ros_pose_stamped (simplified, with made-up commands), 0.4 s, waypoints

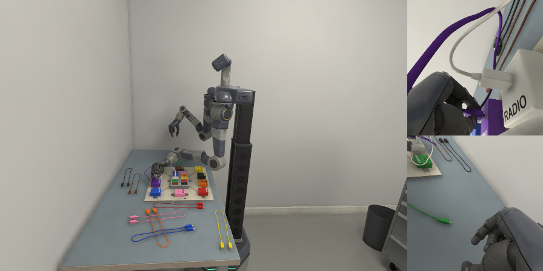R 361 -373 965, -8 12 -99, 82 57 0, 15, tips 15 26 125, 15 69 126, 6 43 74, -10 40 66, -21 39 59. L 460 208 848, 11 72 -69, -92 -19 -34, 0, tips 5 -47 120, 16 -62 127, 7 -45 63, -10 -43 56, -22 -42 51. Base. Camera 323 1445 1485, -11 -96 -27, -99 10 5
right_pose: {position: {x: 0.3605, y: -0.3728, z: 0.9647}, orientation: {x: -0.464, y: -0.883, z: -0.035, w: 0.063}}
right_gripper: {position: 0.0148}
right_thumb: {thumb_x: 0.0147, thumb_y: 0.0259, thumb_z: 0.1247}
right_index: {index_x: 0.0153, index_y: 0.0686, index_z: 0.1256}
right_middle: {middle_x: 0.0059, middle_y: 0.0430, middle_z: 0.0736}
right_ring: {ring_x: -0.0098, ring_y: 0.0398, ring_z: 0.0662}
right_little: {little_x: -0.0215, little_y: 0.0390, little_z: 0.0593}
left_pose: {position: {x: 0.4595, y: 0.2081, z: 0.8477}, orientation: {x: -0.749, y: 0.531, z: 0.177, w: 0.354}}
left_gripper: {position: 0.0000}
left_thumb: {thumb_x: 0.0053, thumb_y: -0.0471, thumb_z: 0.1200}
left_index: {index_x: 0.0161, index_y: -0.0618, index_z: 0.1272}
left_middle: {middle_x: 0.0068, middle_y: -0.0453, middle_z: 0.0627}
left_ring: {ring_x: -0.0098, ring_y: -0.0430, ring_z: 0.0562}
left_little: {little_x: -0.0217, little_y: -0.0419, little_z: 0.0511}
base: {forward: 0.0000, left: 0.0000, turn_left: 0.000}

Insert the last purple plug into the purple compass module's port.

right_pose: {position: {x: 0.3609, y: -0.3722, z: 0.9649}, orientation: {x: -0.464, y: -0.883, z: -0.035, w: 0.063}}
right_gripper: {position: 0.0147}
right_thumb: {thumb_x: 0.0146, thumb_y: 0.0260, thumb_z: 0.1247}
right_index: {index_x: 0.0152, index_y: 0.0681, index_z: 0.1256}
right_middle: {middle_x: 0.0058, middle_y: 0.0431, middle_z: 0.0739}
right_ring: {ring_x: -0.0099, ring_y: 0.0398, ring_z: 0.0659}
right_little: {little_x: -0.0207, little_y: 0.0393, little_z: 0.0586}
left_pose: {position: {x: 0.4590, y: 0.2096, z: 0.8468}, orientation: {x: -0.751, y: 0.540, z: 0.182, w: 0.333}}
left_gripper: {position: 0.0055}
left_thumb: {thumb_x: 0.0154, thumb_y: -0.0303, thumb_z: 0.1241}
left_index: {index_x: 0.0150, index_y: -0.0620, index_z: 0.1251}
left_middle: {middle_x: 0.0063, middle_y: -0.0437, middle_z: 0.0703}
left_ring: {ring_x: -0.0097, ring_y: -0.0405, ring_z: 0.0620}
left_little: {little_x: -0.0207, little_y: -0.0399, little_z: 0.0551}
base: {forward: -0.0001, left: 0.0001, turn_left: 0.001}
